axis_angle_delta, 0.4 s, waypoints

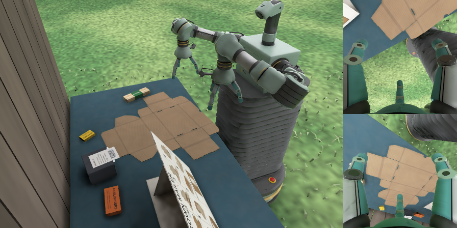R 424 -156 205, 0 0 -100, 0 100 0, 142, tips 0 -82 147, 71 41 147, -71 41 147. L 395 221 250, 0 0 -100, 1 -100 0, 142, tips 0 82 147, 71 -41 147, -71 -41 147. Base. Camera 866 1004 853, -24 -76 -61, -95 32 -3

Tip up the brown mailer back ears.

right position: 3.4 -0.2 -2.1; rotation: 0.73 0.09 0.68 2.1; gripper: 13.0; thumb: 0.0 1.2 0.3; index: -1.4 -0.9 0.4; middle: 1.4 -0.9 0.4
left position: 2.9 -0.3 -2.7; rotation: 0.05 0.06 1.00 26.1; gripper: 12.6; thumb: 0.0 -1.4 0.3; index: -1.7 1.0 0.4; middle: 1.7 1.0 0.4
base: 0.0 0.0 0.0
